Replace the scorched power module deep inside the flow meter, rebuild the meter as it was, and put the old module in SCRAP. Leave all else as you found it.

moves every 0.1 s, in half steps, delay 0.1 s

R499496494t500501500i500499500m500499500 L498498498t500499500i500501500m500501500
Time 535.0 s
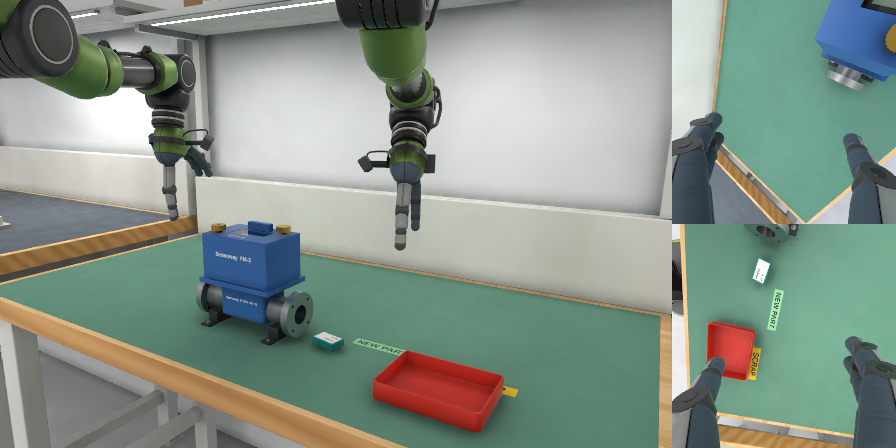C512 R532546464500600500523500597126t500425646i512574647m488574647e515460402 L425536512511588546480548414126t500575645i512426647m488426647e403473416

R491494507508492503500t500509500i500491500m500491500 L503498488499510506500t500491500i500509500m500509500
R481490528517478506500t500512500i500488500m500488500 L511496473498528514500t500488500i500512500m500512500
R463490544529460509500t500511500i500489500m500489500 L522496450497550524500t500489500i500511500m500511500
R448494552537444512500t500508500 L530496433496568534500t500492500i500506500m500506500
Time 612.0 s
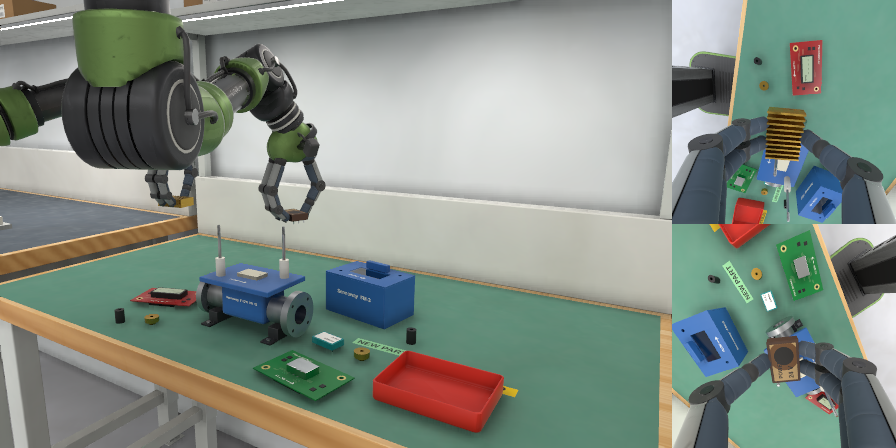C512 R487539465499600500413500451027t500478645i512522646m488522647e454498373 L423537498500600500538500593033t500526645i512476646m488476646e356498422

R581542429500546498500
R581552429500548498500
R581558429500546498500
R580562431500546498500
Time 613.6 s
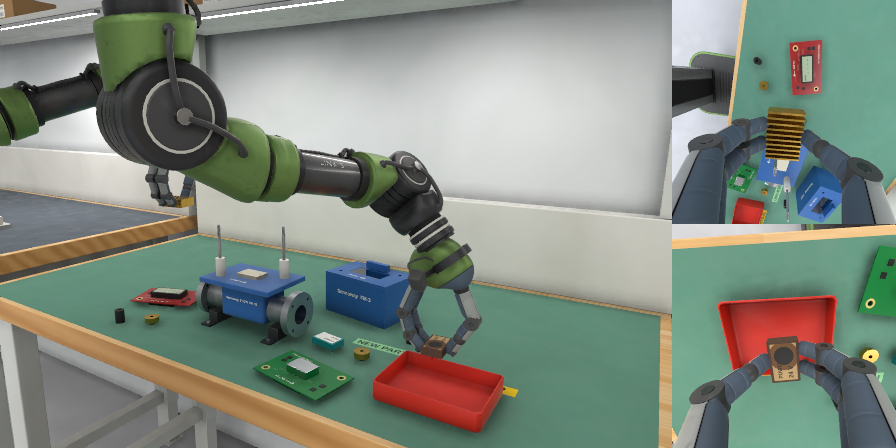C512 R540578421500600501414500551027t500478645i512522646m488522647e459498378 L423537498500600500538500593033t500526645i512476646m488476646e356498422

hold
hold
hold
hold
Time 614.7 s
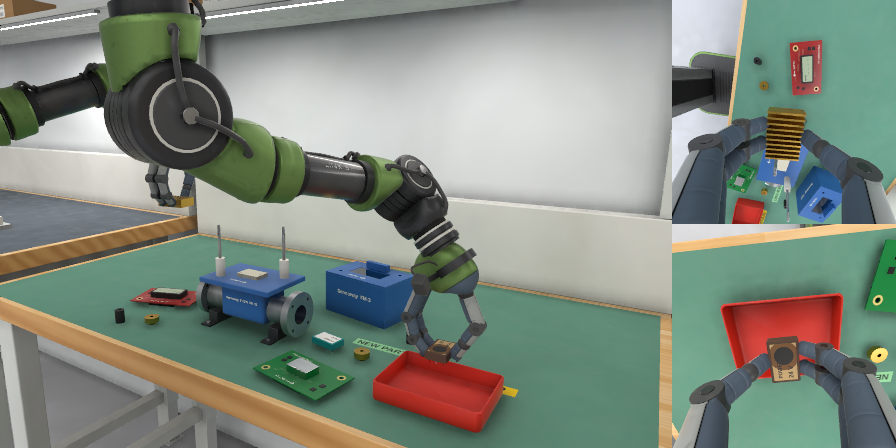C512 R540579420500600500415500553027t500478645i512522646m488522647e460498379 L423537498500600500538500593033t500526645i512476646m488476646e356498422

R498520498
R500542498502498502500
R500560498
R500560500
R498552498502500500500
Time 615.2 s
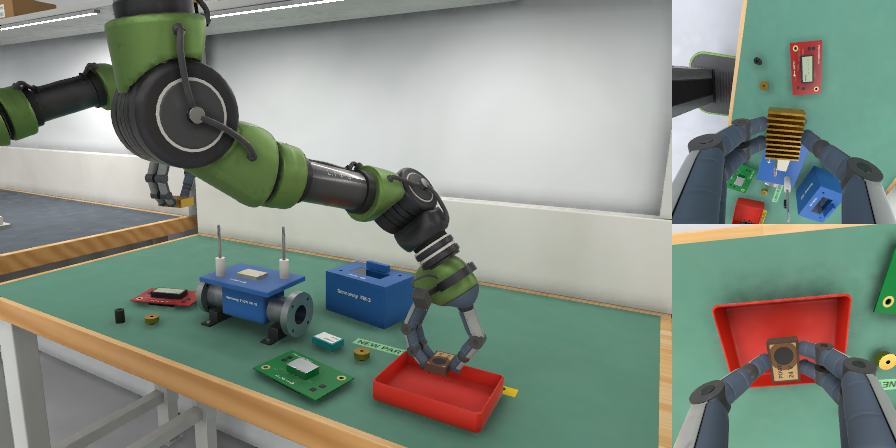C512 R541585420499600501415499552027t500478645i512522646m488522647e462498380 L423537498500600500538500593033t500526645i512476646m488476646e356498422

R498538498
R498520498
hold
hold
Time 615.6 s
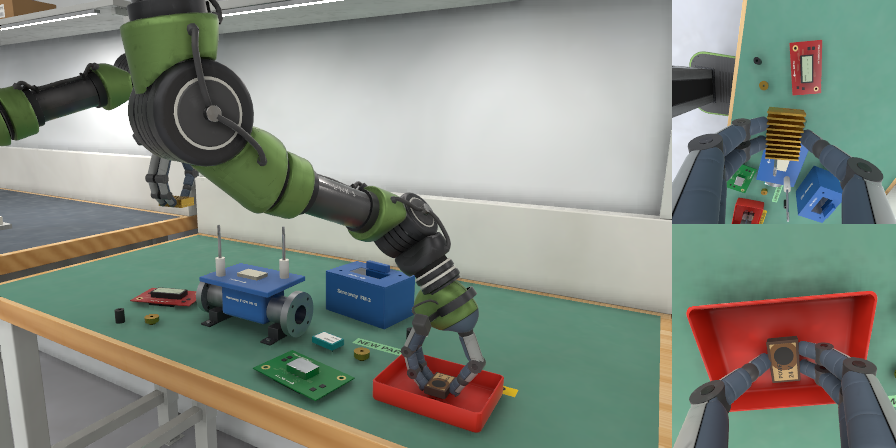C512 R541593420499600502415498552027t500478645i512522646m488522647e465497382 L423537498500600500538500593033t500526645i512476646m488476646e356498422

hold
Rt500507498i500494498m500493498
Rt500501500i500499500m500499500
Rt500498500i500502500m500502500
R498498500t500497500i500503500m500503500
R498492500t500496500i500504500m500504500
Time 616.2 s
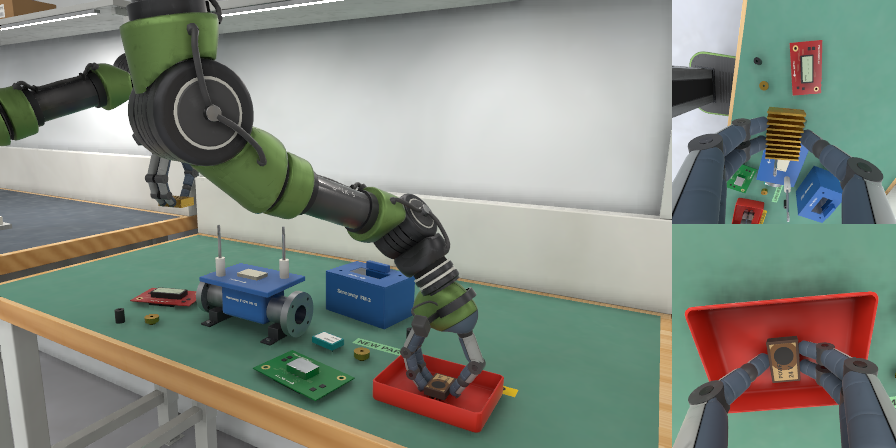C512 R541593420499600502415498552031t500476645i512524646m488524647e465497382 L423537498500600500538500593033t500526645i512476646m488476646e356498422

R498480500t500492500i500507500m500508500
R498460498t500488500i500511500m500512500
R494442501500506500500m500509500
R477428522500528500500
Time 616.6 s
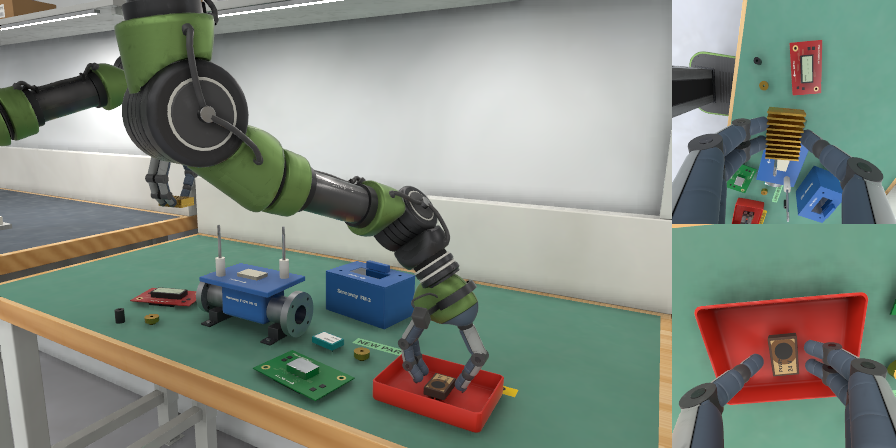C512 R540587420499600502415498553052t500465645i512533646m488534647e462497380 L423537498500600500538500593033t500526645i512476646m488476646e356498422

R455426543498554500500
R432432565498578500500
R421442578500594502500
R414448583506602501500
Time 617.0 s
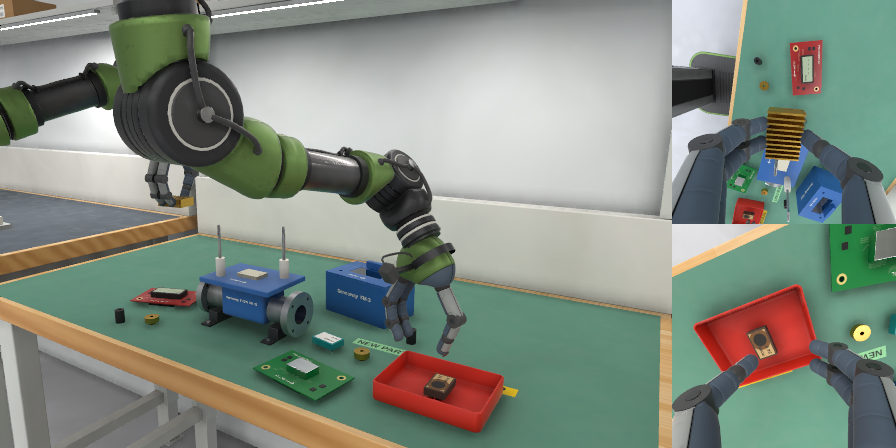C512 R531575430500600502443499582056t500463645i512536646m488536647e463497383 L423537498500600500538500593033t500526645i512476646m488476646e356498422

R412450585514606502500
R410450580534606498500
R409450578553604494500
R407452576559606495500
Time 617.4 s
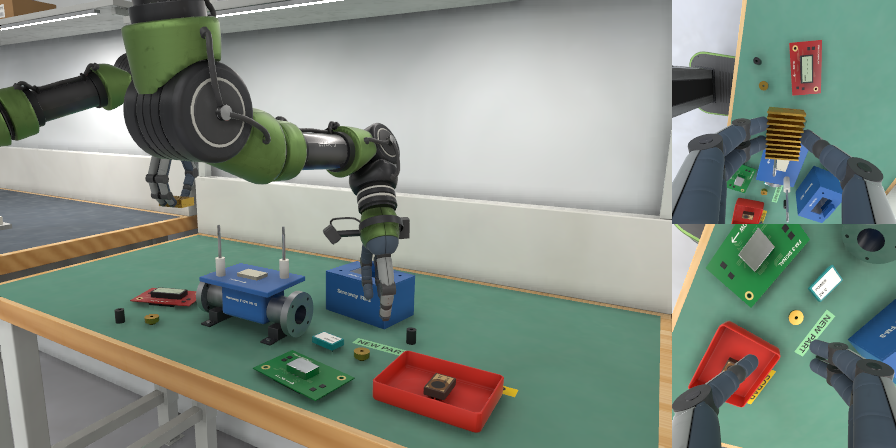C512 R518568443506599513494487599056t500463645i512536646m488536647e463497386 L423537498500600500538500593033t500526645i512476646m488476646e356498422

R409454576552604502500
R417472573533596512500
R432500565514582520500
R457536545493554523500
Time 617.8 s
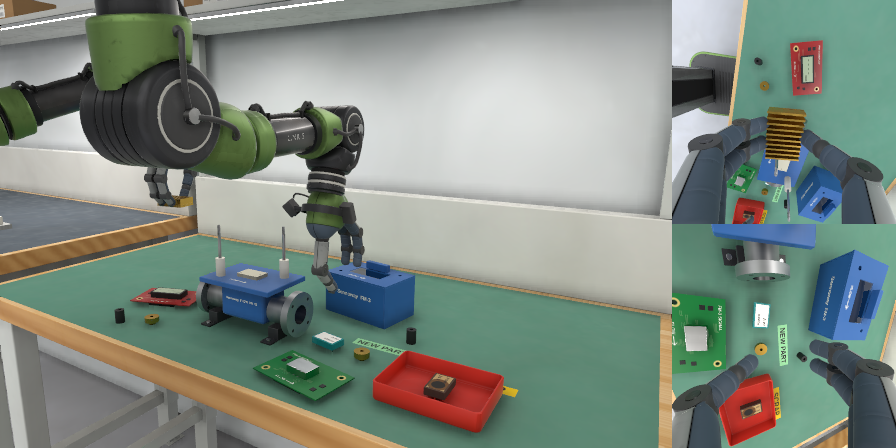C512 R501562458521593531555463575056t500463645i512536646m488536647e457498379 L422537498500600500538500593033t500526645i512476646m488476646e356498422

R481564526479526524500
R495580509465508526500
R502580504459500528500
R502572500463500526500
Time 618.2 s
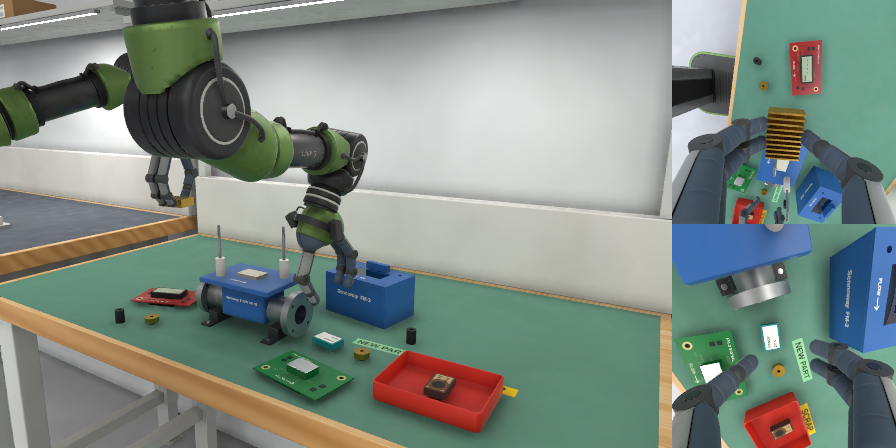C512 R499573461511598515567482572056t500463645i512536646m488536647e463497389 L423537498500600500538500593033t500526645i512476646m488476646e356498422

R500560500474498519500
R498538498487500511500
hold
hold
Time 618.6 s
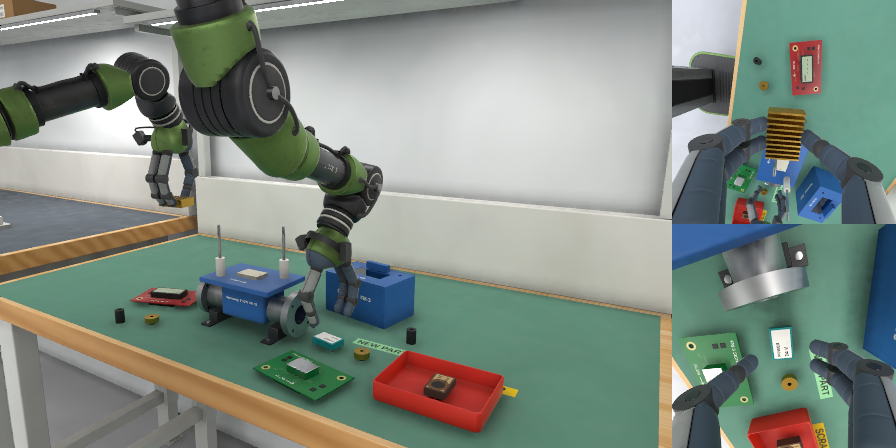C512 R499583461500600500568500573056t500463645i512536646m488536647e472491405 L423537498500600500538500593033t500526645i512476646m488476646e356498422

R498498496500500500500
hold
R498502498t500504500i500496500m500495499
R496518500t500505500i500495500
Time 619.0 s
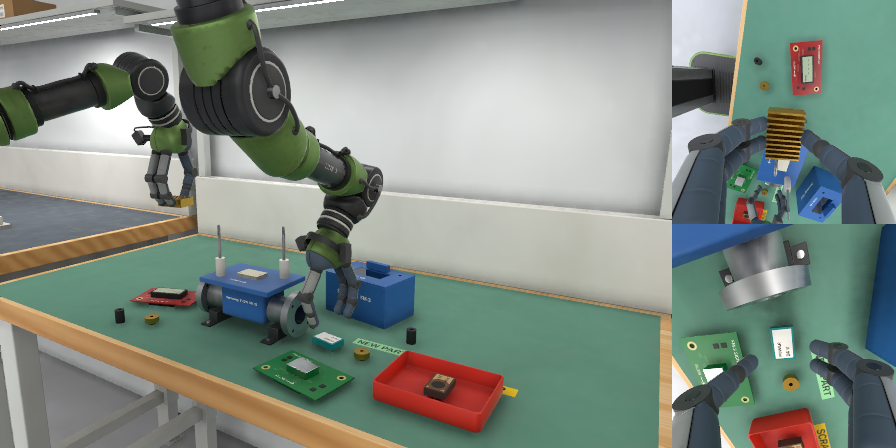C512 R499583461500600500568500573055t500463645i512535646m488535647e472491406 L423537498500600500538500593033t500526645i512476646m488476646e356498422

R494536497m500495500
R494546497t500505500i500495500m500495500
R496546498t500505500i500495500m500496500
R496538498t500505500i500495500m500495500
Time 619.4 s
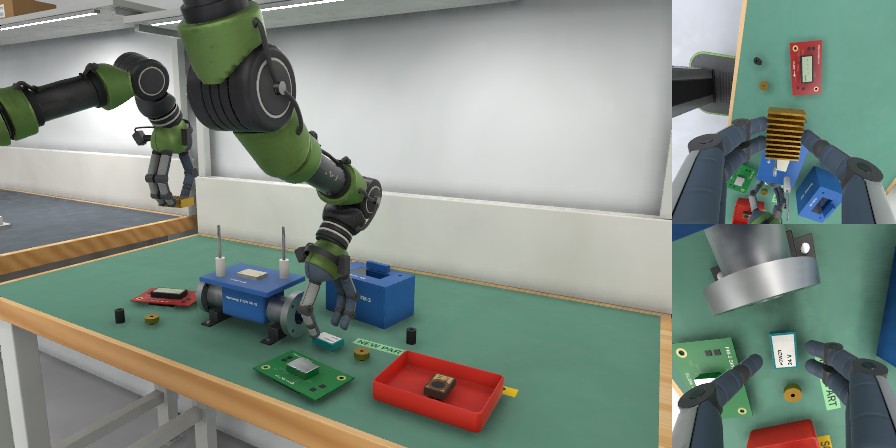C512 R498589461500600499568500573044t500469645i512530646m488530647e474490408 L423537498500600500538500593033t500526645i512476646m488476646e356498422

R498528500t500505500i500495500m500495500
R498516498t500505500i500495500m500495500
Rt500505500i500495500m500495500
Rt500505500i500495500m500495500
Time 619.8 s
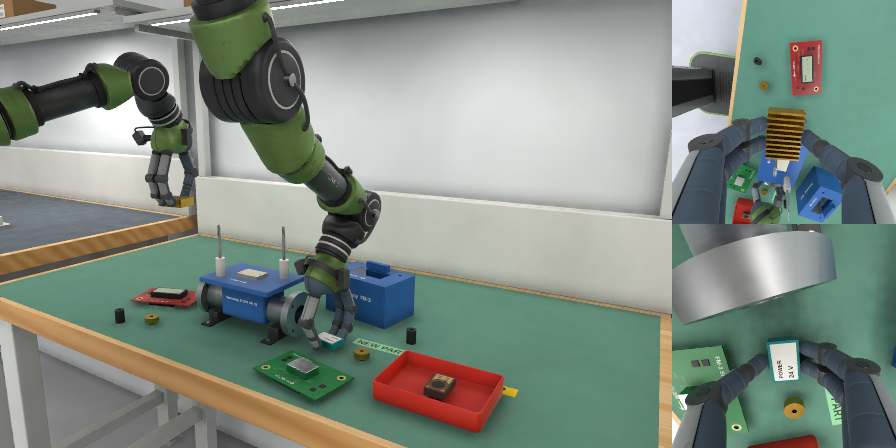C512 R498594461500600500568500573032t500475645i512524646m488524646e476487413 L423537498500600500538500593033t500526645i512476646m488476646e356498422

Rt500502500i500495500m500495500
Rt500503499i500498499m500498499
Rt500509497i500495498m500494498
Rt500515495i500491497m500491497
R500494500t500515495i500489497m500489497
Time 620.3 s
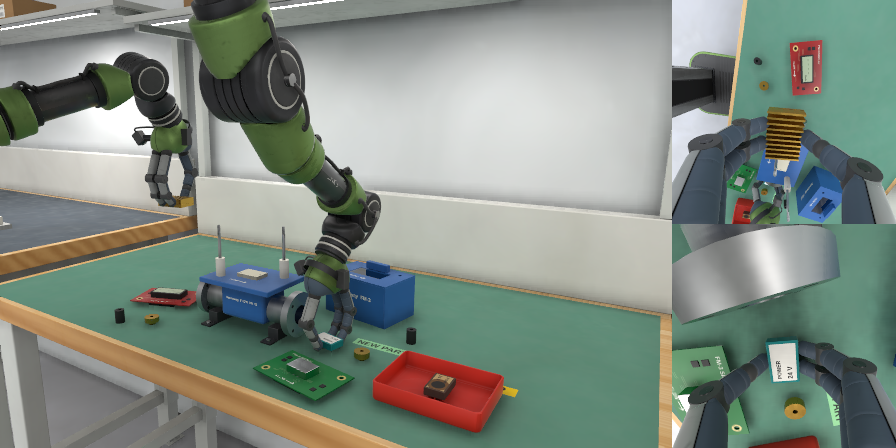C512 R498594461500600500568500573028t500477645i512522646m488522646e476487413 L423537498500600500538500593033t500526645i512476646m488476646e356498422

R500470500i500488496m500488496
R498444500502500498500
R496422496511500493500
R496408496520500486500t500514495
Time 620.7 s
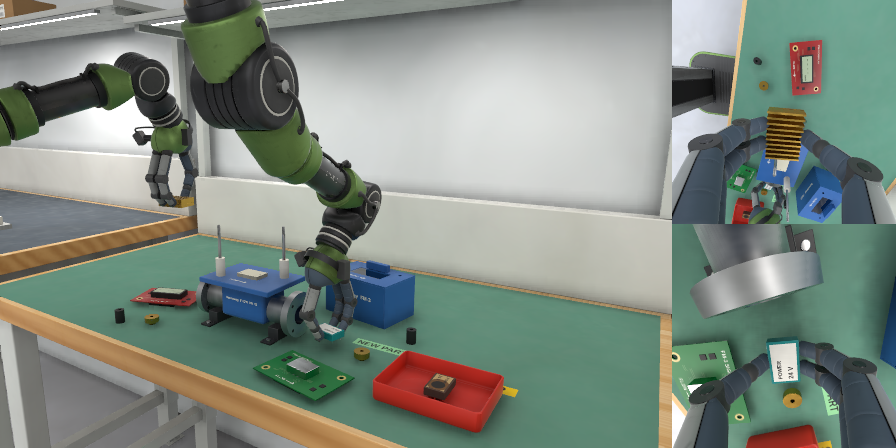C512 R499588461501600500568499573027t500478645i512522646m488522646e474489409 L423537498500600500538500593033t500526645i512476646m488476646e356498422

R495400493531500479500
R495392493539500474500
R493386493543498473500
R492382495541492472500
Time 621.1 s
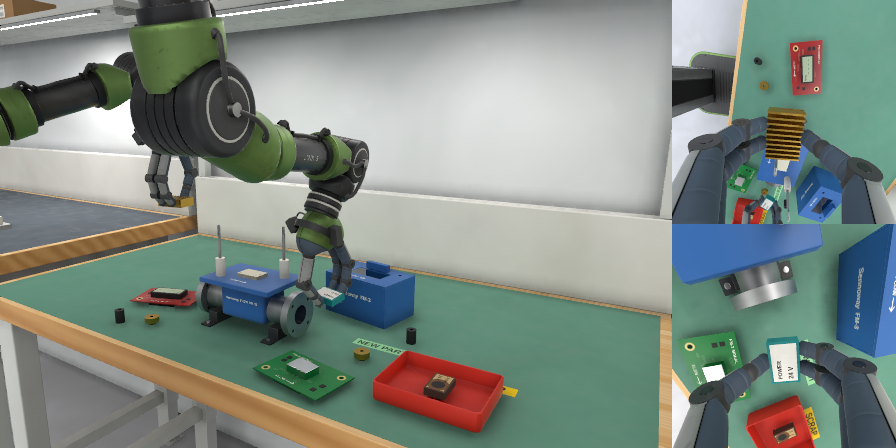C512 R498571461513597519566477571027t500478645i512522646m488522646e464496391 L423537498500600500538500593033t500526645i512476646m488476646e356498422

R483378504536466470500
R472378513530432465500
R461386522521404460500
R457402523509392459500
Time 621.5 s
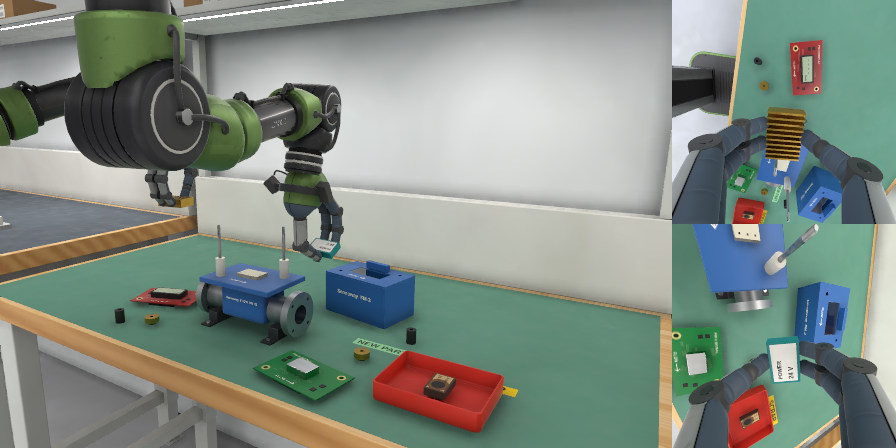C512 R495547463521586547533449579027t500478645i512522646m488522646e454498372 L423537498500600500538500593033t500526645i512476646m488476646e356498422

R457424527497390459500
R457446527484392460500
R458462532474390463500
R456474531464390464500
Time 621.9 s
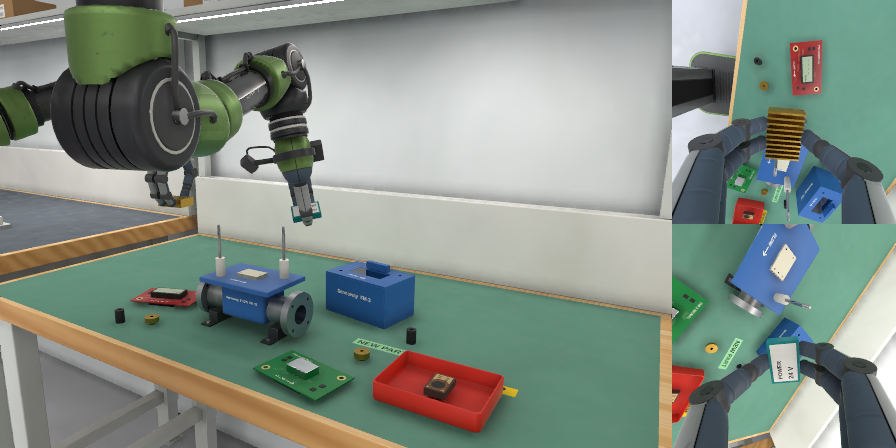C512 R488537468509585552473452583027t500478645i512522646m488522646e454498371 L423537498500600500538500593033t500526645i512476646m488476646e356498422

R456482533453390467500
R454486533443390467500
R454488535439390473500
R452492535436390481500
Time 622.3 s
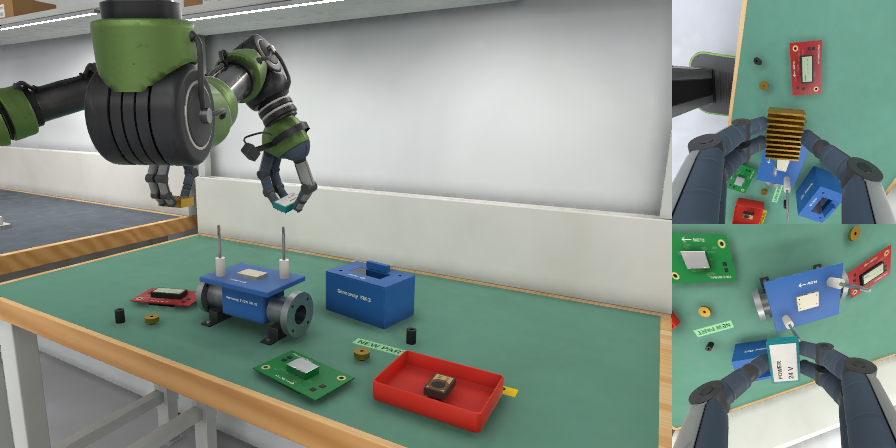C512 R480534473500596528417484554027t500478645i512522646m488522646e456498382 L423537498500600500538500593033t500526645i512476646m488476646e356498422

R452494533449388484500
R452496529473386491500
R455500525491384495500
R455500523500382500500
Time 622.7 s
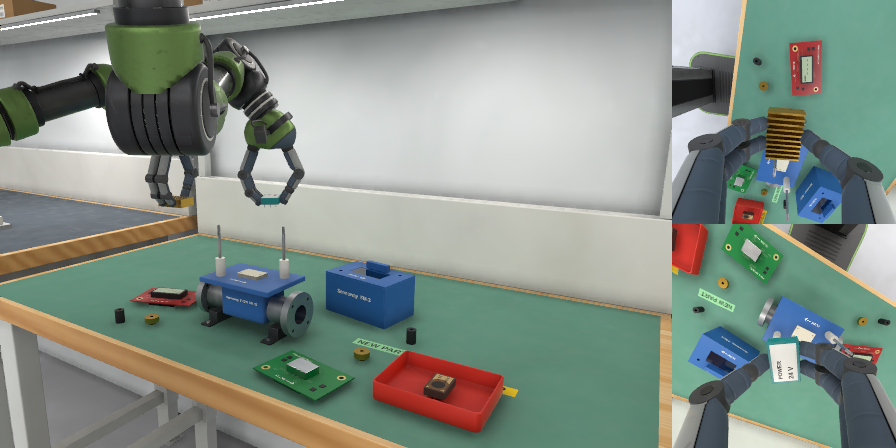C512 R472533479500600500400500491027t500478645i512522646m488522646e455496393 L423537498500600500538500593033t500526645i512476646m488476646e356498422

R457502525502382500500
R457506527502384502500
R463528522502406500500
R476556515502436500500
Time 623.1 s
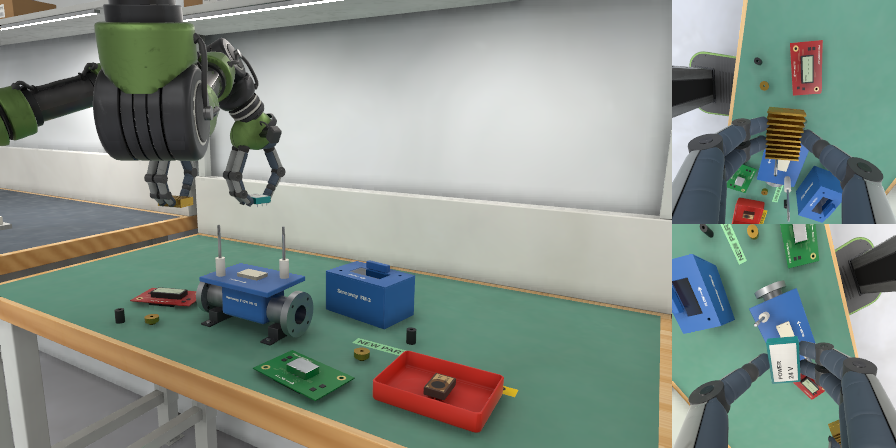C512 R464534484500600499430500428027t500478645i512522646m488522646e454497388 L423537498500600500538500593033t500526645i512476646m488476646e356498422

R487574507502468502500
R494576499502488502500
R496568498
R498566496
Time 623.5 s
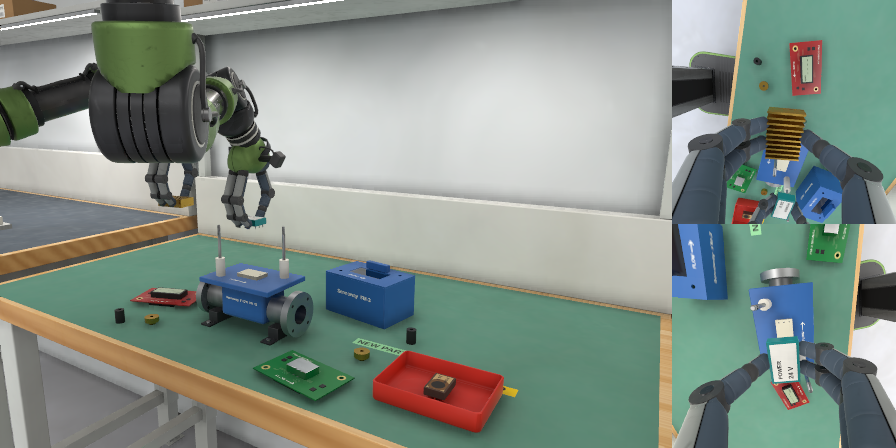C512 R462547486500600500447500415027t500478645i512522646m488522646e454497385 L423537498500600500538500593033t500526645i512476646m488476646e356498422

R500564496
R500560496
R500544498
hold
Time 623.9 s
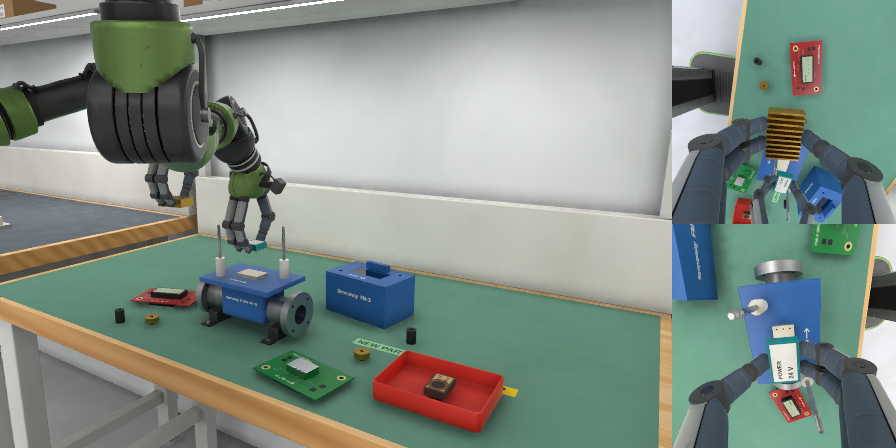C512 R462558485500600500447500415027t500478645i512522646m488522646e454497384 L423537498500600500538500593033t500526645i512476646m488476646e356498422

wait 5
R500500498
hold
hold
hold
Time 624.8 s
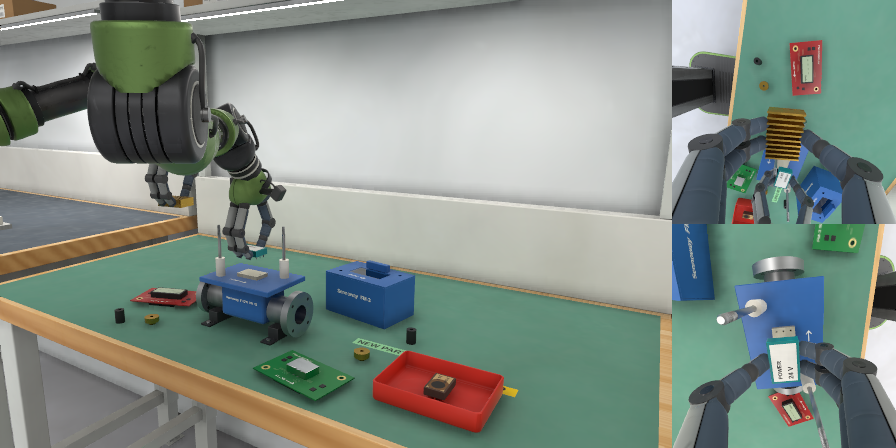C512 R462560485500600500447500415027t500478645i512522646m488522646e454497384 L423537498500600500538500593033t500526645i512476646m488476646e356498422

R498512496500498500500
R498528496498498502500
R498538496
R500538498500498502500
R500530500
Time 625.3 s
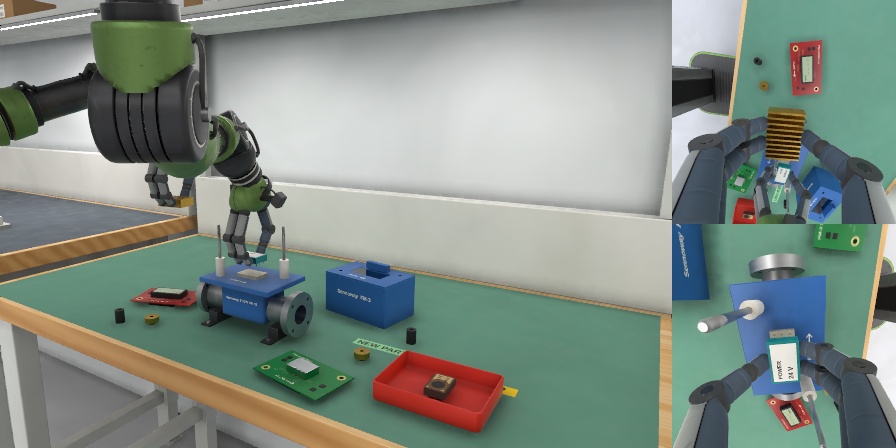C512 R462564485499600499447499415027t500478645i512522646m488522646e454497385 L423537498500600500538500593033t500526645i512476646m488476646e356498422

R500522500
hold
R498504498
hold
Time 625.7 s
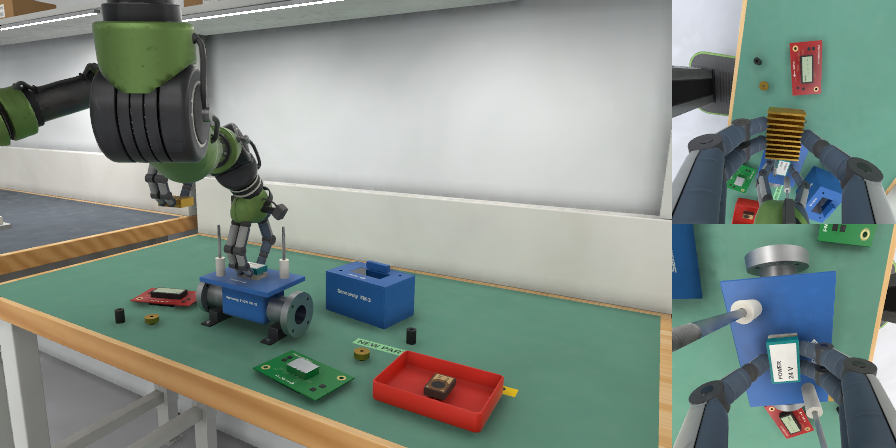C512 R462568485499600499448499415027t500478645i512522646m488522646e455497385 L423537498500600500538500593033t500526645i512476646m488476646e356498422

hold
hold
R500502498
R500506498
hold
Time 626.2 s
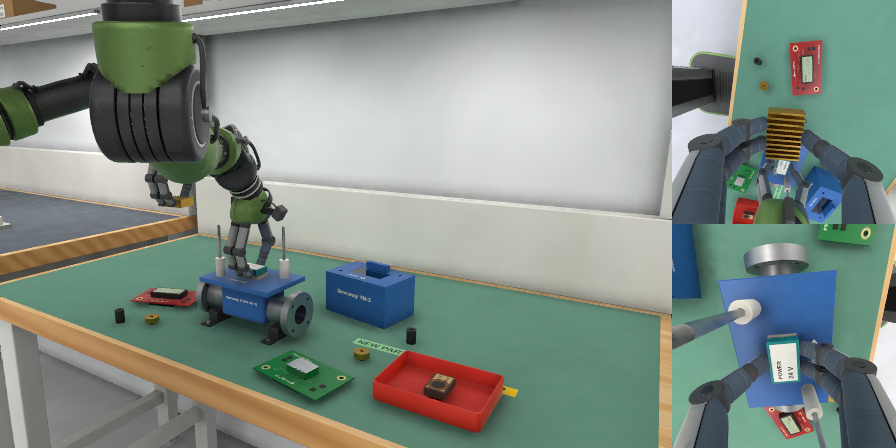C512 R462569485499600500448499415027t500478645i512522646m488522646e455497385 L423537498500600500538500593033t500526645i512476646m488476646e356498422

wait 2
Rt500507498i500494498m500494498
Rt500501500i500500501m500500501
R500500498t500498500i500501500m500501500
Rt500497500i500502500m500502500
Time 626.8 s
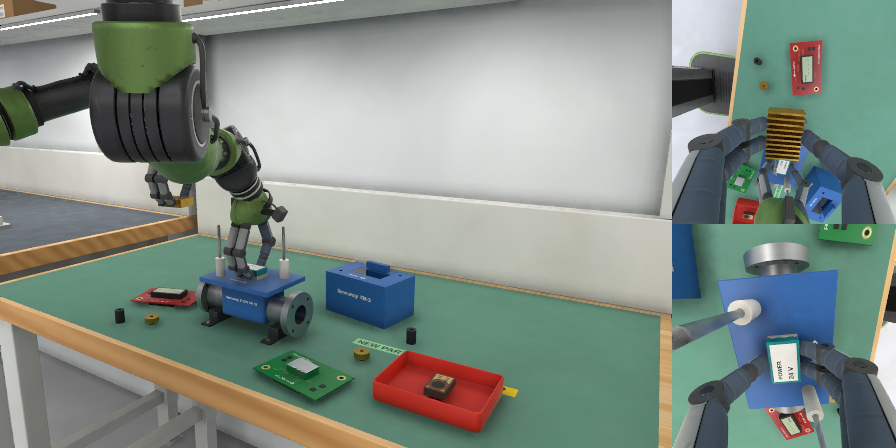C512 R462569485499600500448499415030t500477645i512523647m488523647e455497385 L423537498500600500538500593033t500526645i512476646m488476646e356498422

R500492498t500496500i500503500m500503500
R498482498t500492500i500508500m500508500
R498460498t500489500i500510500m500511500
R498442498m500509500
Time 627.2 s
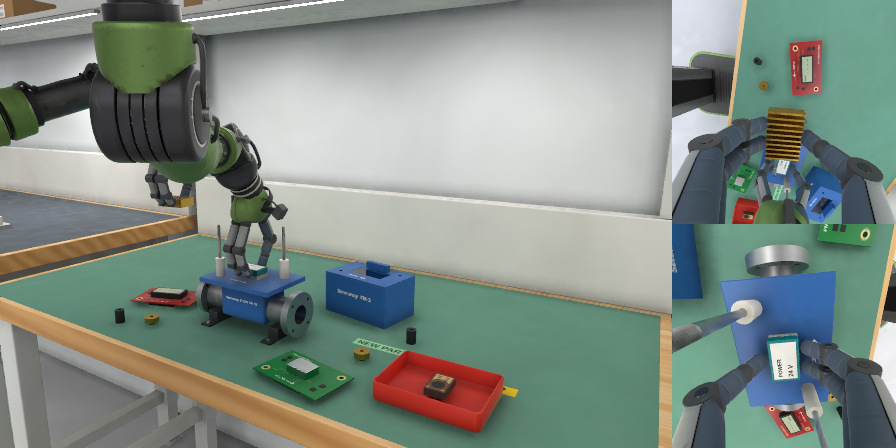C512 R462567485499600500448499415040t500471645i512528647m488528647e455497385 L423537498500600500538500593033t500526645i512476646m488476646e356498422

R500420498i500505500
R500406498
R500396498t500499501
R501396494
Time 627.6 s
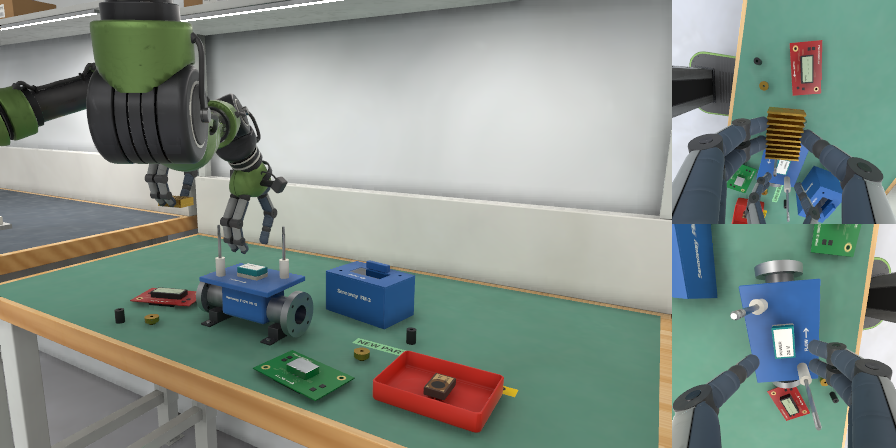C512 R462554485499600500448499415053t500464645i512534646m488535647e455497384 L423537498500600500538500593033t500526645i512476646m488476646e356498422

R513410471498504500500
R529430443498506500500 L504498496
R544458412498508500500 L525498491500504500500
R554482395500510500500 L551498480500508500500
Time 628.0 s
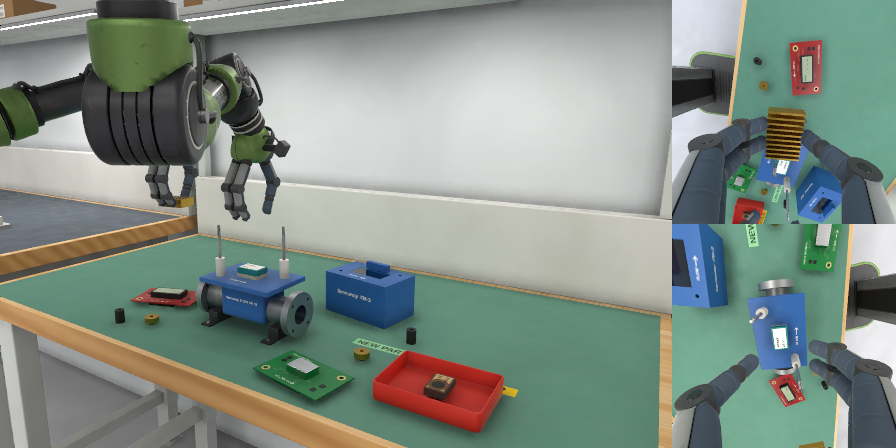C512 R465539480499600499446499416054t500464646i512535646m488535647e455498381 L423537498500600500538500593033t500526645i512476646m488476646e356498422

R557506388500512500500 L584498469500512500500
R559524388500512498500 L607498462500514500500
R554546395500510498500 L621500459500514500500
R549564403500510498500 L626502458500516500500
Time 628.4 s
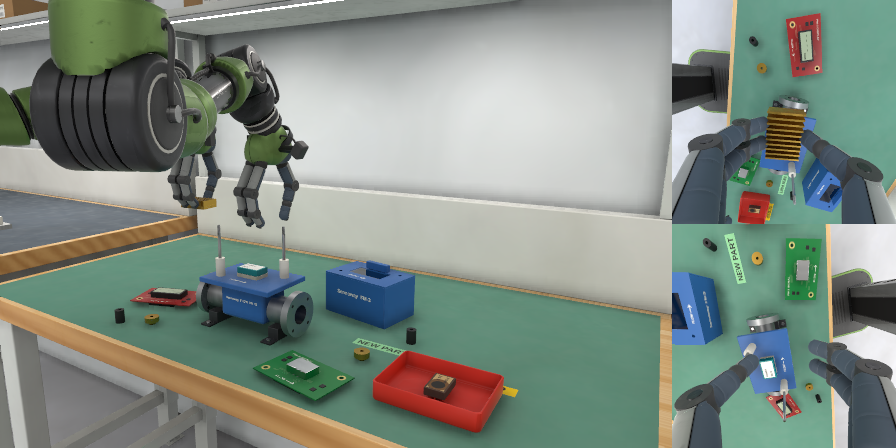C512 R476541458499600500440499420054t500464646i512535646m488535647e452497360 L441537492500600500545500589033t500526645i512476646m488476646e364497427

R542584416500508498500 L619508461500514498500
R536598428500508498500 L607518464500514498500
R531606435500506498500 L573538474500510498500
R529608439500506498500 L540554484
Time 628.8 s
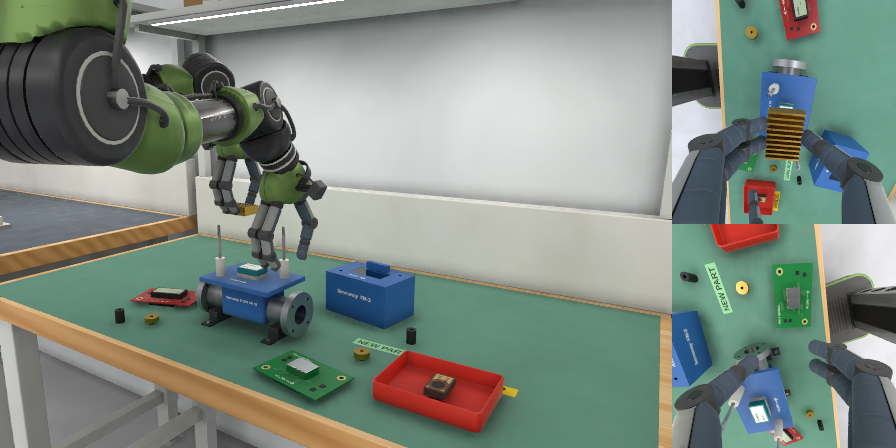C512 R484557445499600500436500423054t500464646i512535646m488535647e447494349 L460540486499600500552500585033t500526645i512476646m488476646e375495431

R527608441500506498500 L513564493
R526602445 L500564498
R521586454500504500500 L496562500
R516564466500504500500 L496556500
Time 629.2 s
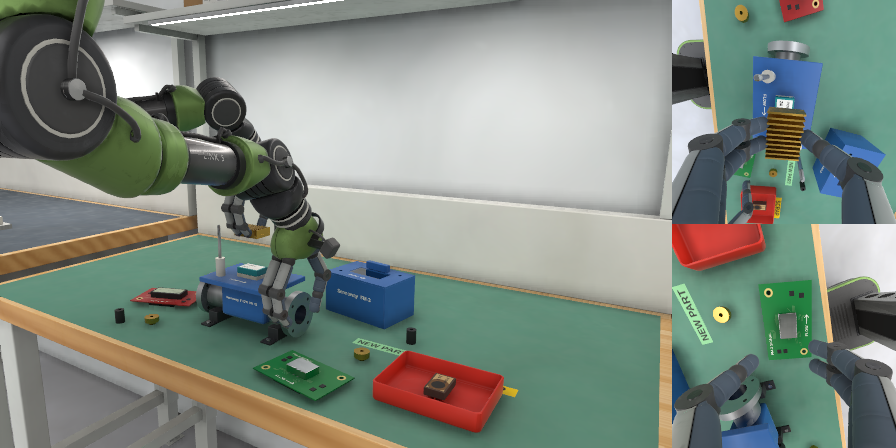C512 R488574436500600500434500425054t500464646i512535646m488535647e443493347 L462550485500600500553500585033t500526645i512476646m488476646e376495431

R508536479 L498536500
L498516500
hold
hold
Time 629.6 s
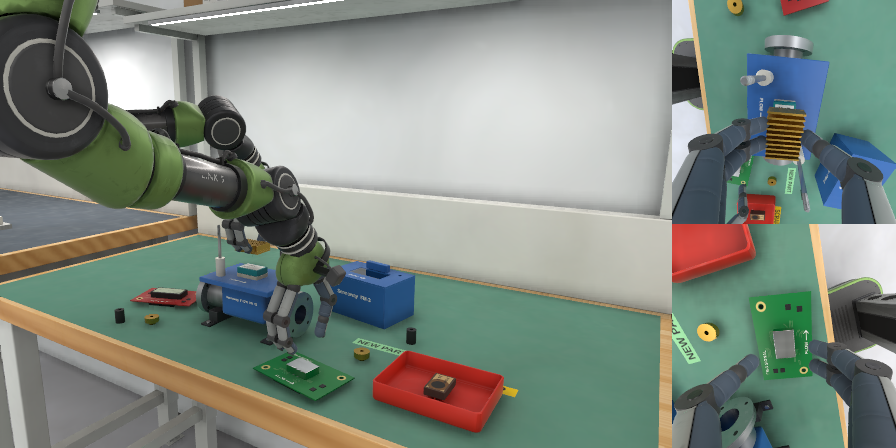C512 R490580433499600500433500426054t500464646i512535646m488535647e441493348 L462557485500600500553500585033t500526645i512476646m488476646e375495431

hold
R498500500
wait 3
L498498500
hold
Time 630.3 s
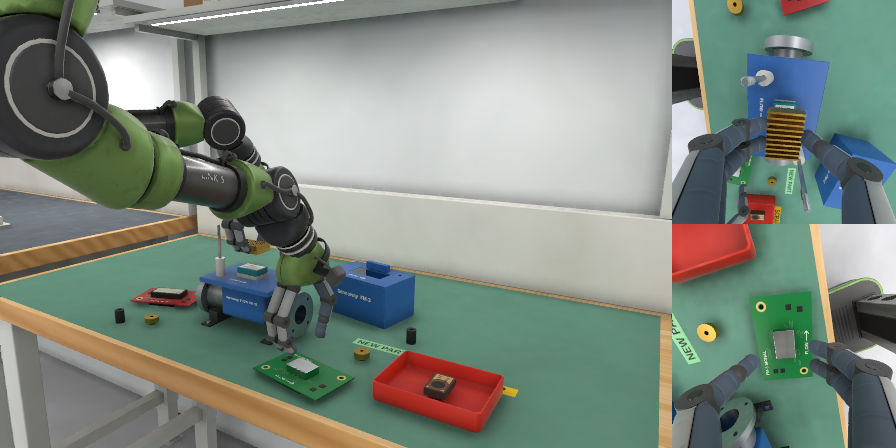C512 R490581433500600500433500426054t500464646i512535646m488535647e441493348 L462557485500600500553500585033t500526645i512476646m488476646e375495431

hold
R498518498t500505500i500495500m500495500 L500512500497500508500
R498536498 L504524500492500515500
R498548500t500506500i500495500m500495500 L506534501490500519500
R498546500t500506500i500495500m500495500 L508532501490500517500
R498538500t500506500i500495500m500495500 L504526498495500511500
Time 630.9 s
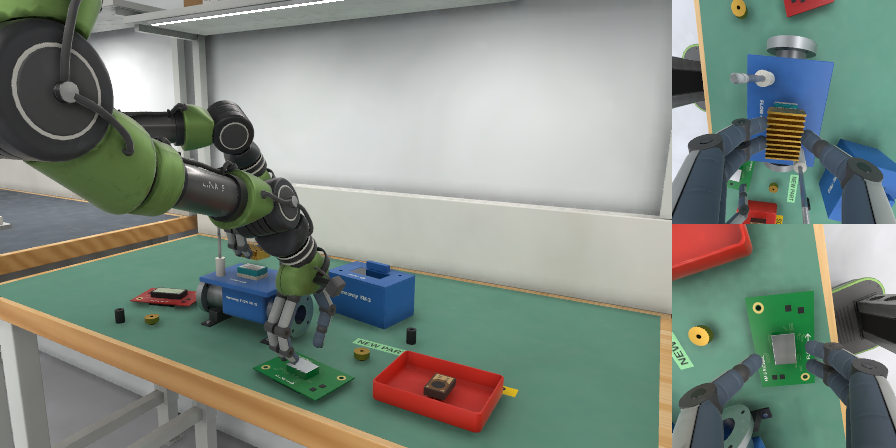C512 R490586433500600500433500426046t500468646i512530647m488531647e442494350 L462560486493600497553506585033t500526645i512476646m488476646e380493434

R498528498t500506500i500495500m500495500 L500518498
R496516498t500506500i500495500m500495500 L494510497500500502500
Rt500506500i500495500m500495500 L488504497
Rt500506500i500495500m500495500 L486500496
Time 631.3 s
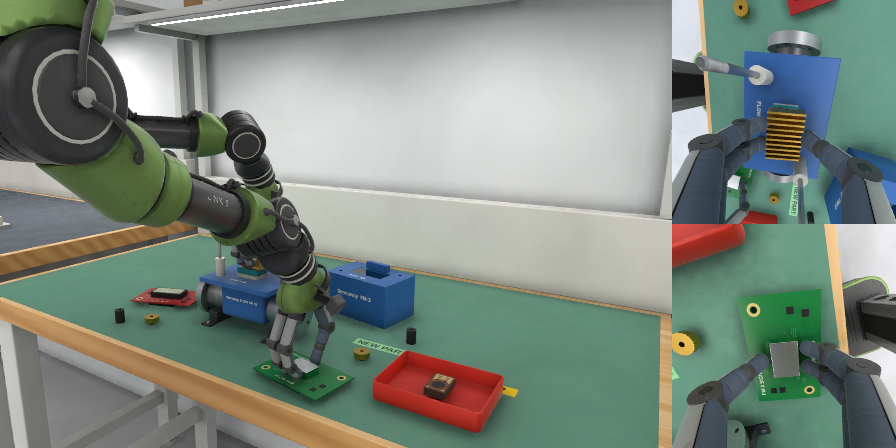C512 R490592433500600500433500426031t500476646i512524647m488524647e443495352 L463564486488599494552512584033t500526645i512476646m488476646e384492436

Rt500506500i500495500m500495500 L486500496500500498500
Rt500504498i500498499m500498499 L490502497503500492500
Rt500509496i500494498m500494498 L492504497508500487500
Rt500514494i500489496m500489496 L492506497510500483500
